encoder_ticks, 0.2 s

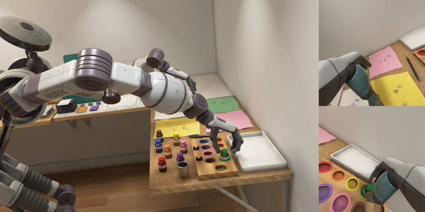R joints -31 136 31 84 76 -29 66, 893 -434 75, 1 1 -100, 98 -22 1, 43, tips 22 26 153, 30 90 155, 6 90 155. L joints 90 20 -43 96 29 -98 42, 854 47 187, 0 0 -100, -100 0 0, 119, tips 22 14 152, 30 -130 154, 6 -130 154. Torso joints 375. Base. Camera 414 -1594 759, 17 92 -34, 97 -23 -13
1694,3590,2396,3007,2914,1714,2797,43,22,26,153,30,90,155,6,90,155,3073,2276,1563,3138,2381,931,2530,119,22,14,152,30,-130,154,6,-130,154,375,0,0,2048

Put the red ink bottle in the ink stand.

1715,3586,2396,3016,2934,1701,2777,43,21,26,153,30,90,155,6,90,155,3073,2276,1563,3138,2381,931,2531,119,22,14,152,30,-130,154,6,-130,154,375,0,0,2048
